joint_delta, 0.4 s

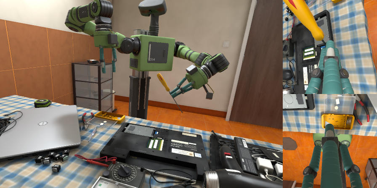R joints 1 109 8 108 113 -87 31, 385 -416 251, 7 6 -100, -20 -98 -7, 42. L joints 76 -3 -67 43 -69 77 94, 521 -165 162, -29 -73 -62, -86 49 -17, 6. Torso joints 648. Camera 1033 -600 340, -85 46 -27, 46 89 6

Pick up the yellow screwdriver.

R688411351539471539708500 L500500500500500500499494
